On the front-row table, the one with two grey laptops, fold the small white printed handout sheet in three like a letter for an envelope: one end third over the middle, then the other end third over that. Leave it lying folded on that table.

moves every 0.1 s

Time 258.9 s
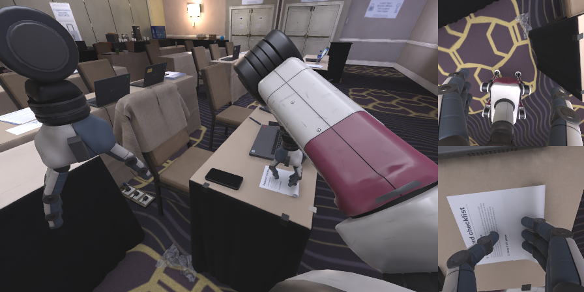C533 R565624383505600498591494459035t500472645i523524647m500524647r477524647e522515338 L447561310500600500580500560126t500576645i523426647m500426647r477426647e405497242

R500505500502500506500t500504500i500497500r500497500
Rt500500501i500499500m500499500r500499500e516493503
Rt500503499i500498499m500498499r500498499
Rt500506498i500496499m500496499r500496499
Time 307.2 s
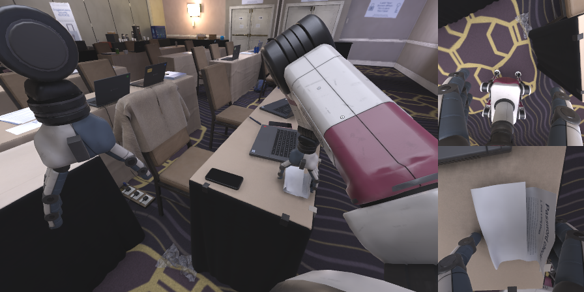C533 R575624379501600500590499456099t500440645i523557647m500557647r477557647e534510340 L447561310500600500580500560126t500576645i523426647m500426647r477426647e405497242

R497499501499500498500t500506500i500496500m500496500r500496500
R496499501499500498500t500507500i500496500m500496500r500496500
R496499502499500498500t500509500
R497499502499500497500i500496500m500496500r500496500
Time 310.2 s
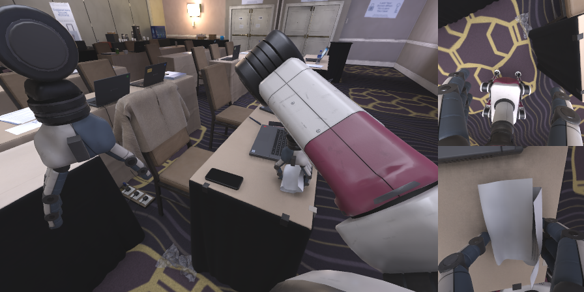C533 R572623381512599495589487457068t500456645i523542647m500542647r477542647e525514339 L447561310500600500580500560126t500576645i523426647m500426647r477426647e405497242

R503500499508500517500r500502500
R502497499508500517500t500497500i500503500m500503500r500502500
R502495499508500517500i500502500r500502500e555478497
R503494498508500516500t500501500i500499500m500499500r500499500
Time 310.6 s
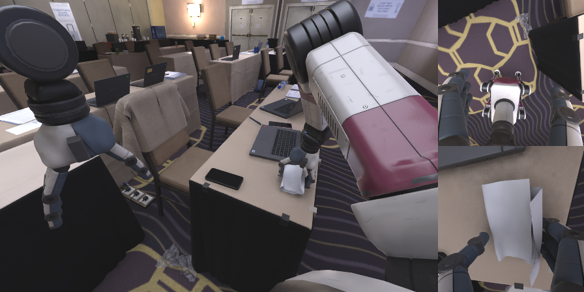C533 R572622381484599507589517457074t500454645i523545647m500545647r477545647e546504339 L447561310500600500580500560126t500576645i523426647m500426647r477426647e405497242

R504495498507500513500t500501500
R504496498505500510500t500504500i500496500m500496500r500496500
R504499497503501508500i500499500m500499500r500499500
R504500498502501506500t500507500i500497500m500497500r500497500
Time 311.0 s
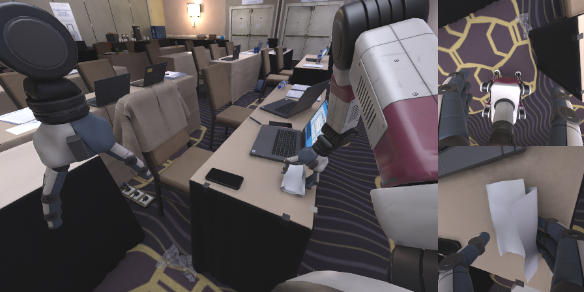C533 R574620380469594515584535459069t500456645i523543647m500543647r477542647e561500336 L447561309500600500580500560126t500576645i523426647m500426647r477426647e405497242

R504500498502500504500t500501500i500499500m500499500r500500499
R504500498502500503500t500503500i500497500m500497500r500498500
R504501498502500503500t500503500i500497500m500497500r500497500
R503500499502500504500t500505500i500495500m500495500r500495500
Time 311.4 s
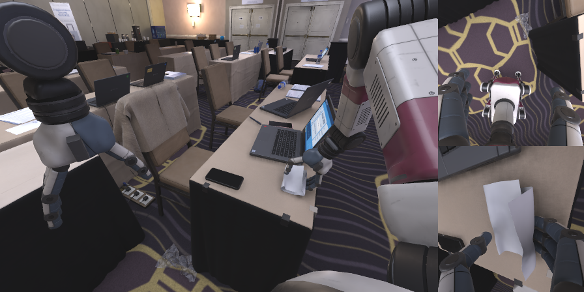C533 R575620379464592518582540460064t500459645i523540647m500540647r477541647e567500335 L447561309500600500580500560126t500576645i523426647m500426647r477426647e405497242

R503500498502500504500t500505500i500495500m500495500r500495500
R504500498502500504500t500505500i500495500m500495500r500495500
R504501498502500504500t500505500i500495500m500495500r500495500
R504501499501500503500t500505500i500495500m500495500r500495500
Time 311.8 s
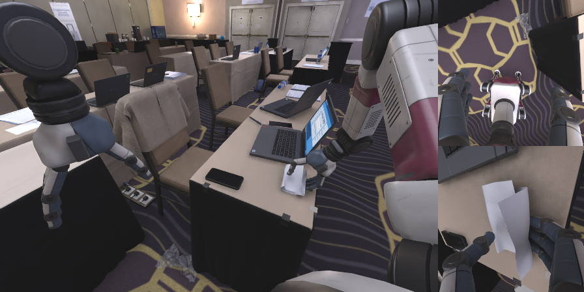C533 R576620379459589520580546461054t500464645i523536647m500536647r477536647e573501334 L447561309500600500580500560126t500576645i523426647m500426647r477426647e405497242

R503501499t500505500i500495500m500495500r500495500
R502501499t500505500i500495500m500495500r500495500
R502502499499500498500t500505500i500495500m500495500r500495500
R501502499498500495500t500505500i500495500m500495500r500495500
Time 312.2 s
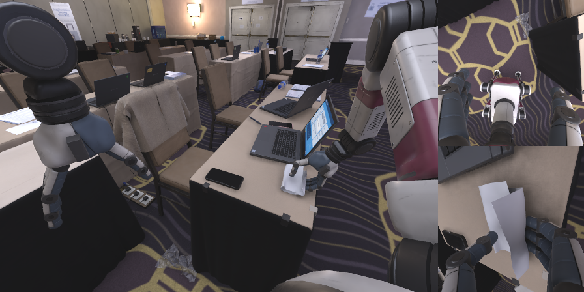C533 R578620378458589520580546461043t500470645i523530647m500530647r477530647e574502334 L447561309500600500580500560126t500576645i523426647m500426647r477426647e405497242

R499503500496500490500t500505500i500495500m500495500r500495500
R499503501493500486500t500505500i500495500m500495500r500495500
R498503501492500484500t500505500i500495500m500495500r500495500
R498503501492500483500i500498500m500498500r500499500
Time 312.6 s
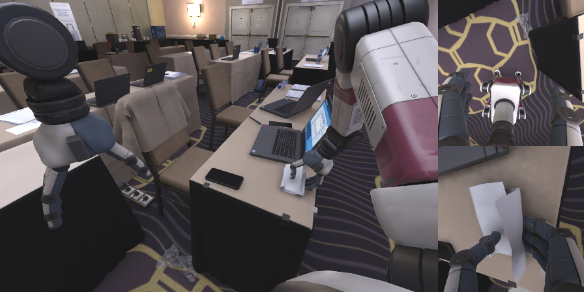C533 R578622378475596512586528458032t500475645i523524647m500524647r477524647e559502337 L447561309500600500580500560126t500576645i523426647m500426647r477426647e406497242

R498503501492500483500t500506498i500497499m500497499r500497499
R498503501492500485500t500502500i500499500m500499500r500499500
R499502501495500490500t500499500i500499500m500499500r500498500
Rt500498500
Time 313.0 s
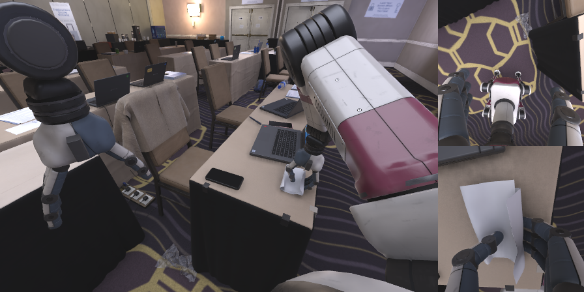C533 R578623378495600502590505456026t500478644i523522646m500522646r477522646e540507339 L447561309500600500580500560126t500576645i523426647m500426647r477426647e406497242

Rt500499500
hold
hold
R499501500499500499500
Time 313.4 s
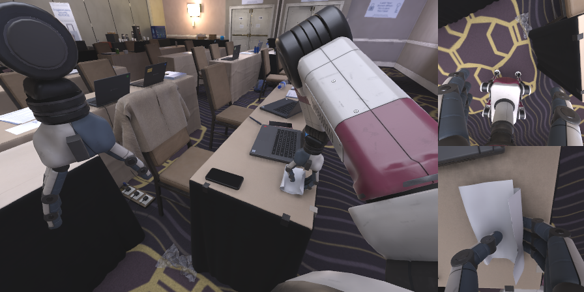C533 R578623378496600502590505456027t500477644i523522646m500522646r477521646e540507339 L447561309500600500580500560126t500576645i523426647m500426647r477426647e405497242

R499501500497500495500
R498502501495500490500t500503500i500496500m500496500r500497500
R496502502496500490500t500502500i500499500m500499500r500499500
R495502502497500494500t500505498i500497499m500497499r500497499
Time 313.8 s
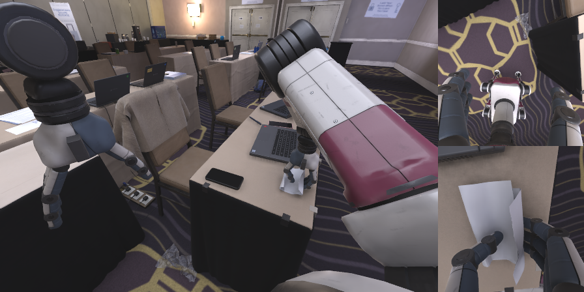C533 R577623378506600497590493456024t500479644i523520647m500520647r477520646e530512339 L447561309500600500580500560126t500576645i523426647m500426647r477426647e406497242

R496501502498500496500t500508498i500496499m500496499r500496499
R497501502498500495500r500496499
R496500502496500492500
R495500503494500489500i500497500m500497500r500497500
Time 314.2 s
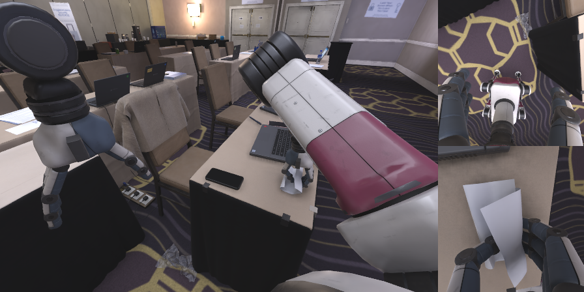C533 R576624379513599494589486457014t500485643i523517646m500517646r477517646e523517339 L447561309500600500580500560126t500576645i523426647m500426647r477426647e405497242

R494500503493500487500t500503500i500497500r500497500
R493500503493500485500m500497500r500497500
R494500503493500485500t500503500i500497500r500497500
R495501503493500485500m500497500r500497500
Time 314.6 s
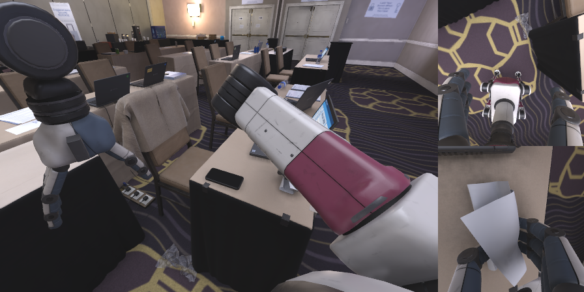C533 R573623380534592483583462460008t500488642i523514646m500514646r477514646e511529336 L447561309500600500580500560126t500576645i523426647m500426647r477426647e406497242

R495502502493500484500t500502499i500497499r500497499
R495502502493500485500t500503499i500497499m500497499r500497499
R497502501495500491500m500497499r500497499
Rt500502500
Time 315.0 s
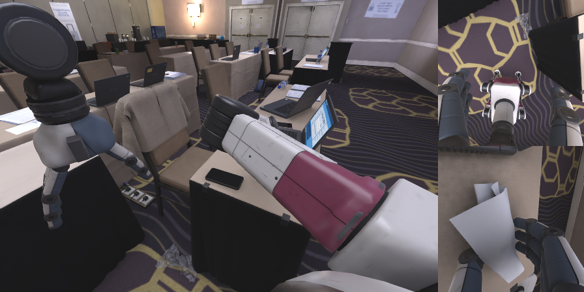C533 R572623381551583476574444464005t500490642i523512645m500513646r477513646e505540334 L447561309500600500580500560126t500576645i523426647m500426647r477426647e406497242

hold
Ri500498500
Rr500497500
R502501500501500504500
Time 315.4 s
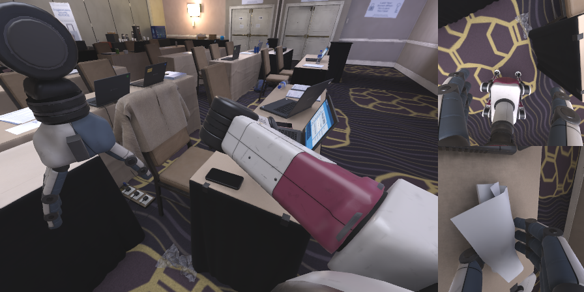C533 R572623381551582475574443464005t500491642i523512646m500513646r477512646e505541334 L447561309500600500580500560126t500576645i523426647m500426647r477426647e405497242

R505501498505500510500t500501500r500498500
R507500497507500515500t500500501m500498500
R507499497508500517500t500497501i500501500m500500501r500501500e525461507
R507500497508500517500t500492502i500505501m500504501r500506501
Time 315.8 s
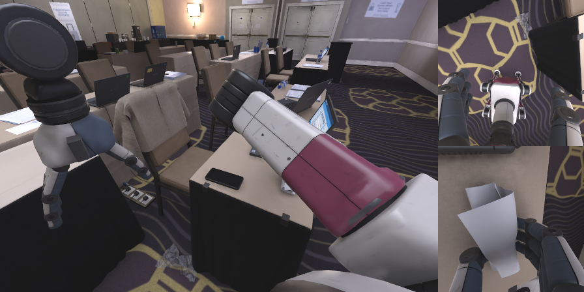C533 R574623380535592483583461460005t500490643i523512646m500512646r477511646e511530336 L447561310500600500580500560126t500576645i523426647m500426647r477426647e406497242

R507500497508500515500t500491502i500506501m500506501r500507501
R506500497507500514500t500490501i500507500m500507500r500507500
R504499498507500515500t500491501r500505500
R504497498508500517500t500490501i500504500m500504500r500504500
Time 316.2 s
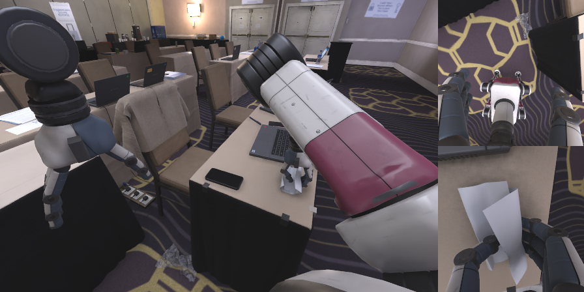C533 R575624379511599495589488457022t500480644i523519646m500519646r477519646e524516339 L447562310500600500580500560126t500576645i523426647m500426647r477426647e405497242

R503496498509500517500t500492501r500503500
R501497499508500516500i500504500m500504500r500505500
R500498500507500514500t500498500
R500497501505500512500t500497500i500506500m500506500r500505500
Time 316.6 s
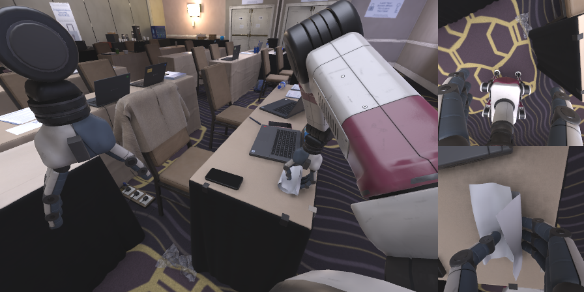C533 R575622379489599506589513457031t500474645i523523646m500523647r477523647e543506339 L447562310500600500580500560126t500576645i523426647m500426647r477426647e405497242

R499497500504500510500i500504500m500504500
R499497500504500508500t500495500i500506500m500506500r500505500
R499498501503500506500i500504500m500504500
R499498501502500505500t500494500i500505500m500505500r500506500
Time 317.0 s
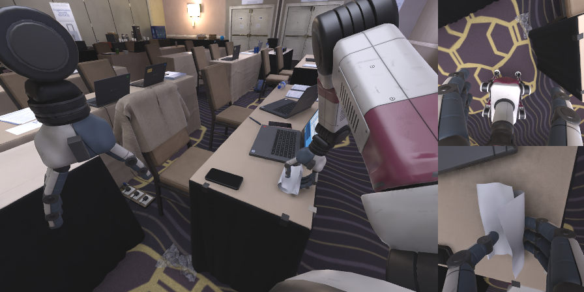C533 R575621380478597511587524458041t500470645i523529646m500529647r477528647e553502338 L447561310500600500580500560126t500576645i523426647m500426647r477426647e405497242

R498498501502500504500t500496500r500504500
R498498501502500503500t500495500i500505500m500505500r500505500
R498498501t500496500m500504500r500504500
R498498501t500494500i500506500m500506500r500505500
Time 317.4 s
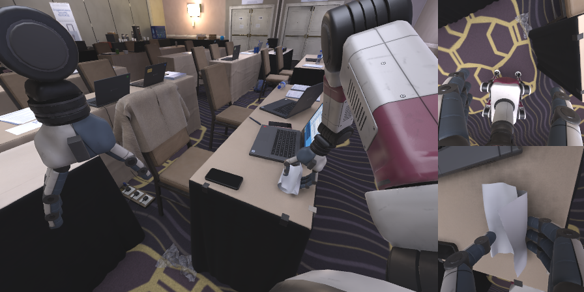C533 R574620380474596513586528458050t500465645i523533646m500533647r477533647e556501337 L447561310500600500580500560126t500576645i523426647m500426647r477426647e405497242

R497499501499500499500r500504500
R497499502499500498500t500494500i500506500m500506500r500506500
R496500502499500498500
R497500502499500498500t500494500i500505500m500505500r500506500
